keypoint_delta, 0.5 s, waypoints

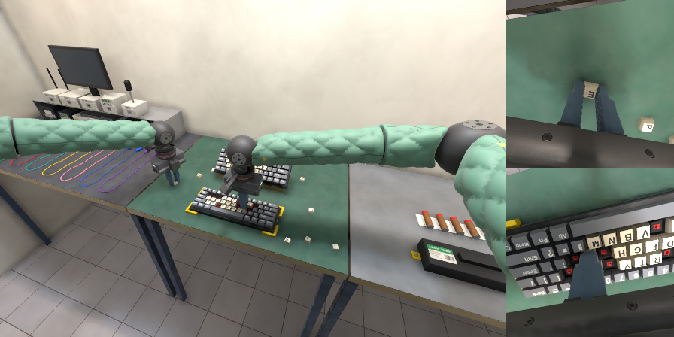R -28 533 513, 0 100 0, -95 0 32, 0. L -308 561 666, 0 100 0, 64 0 77, 16. Camera 575, 0 60 80, 100 0 0

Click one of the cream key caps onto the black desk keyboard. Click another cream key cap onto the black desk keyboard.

R521483490526499490473499509 L515484494486500489514499509
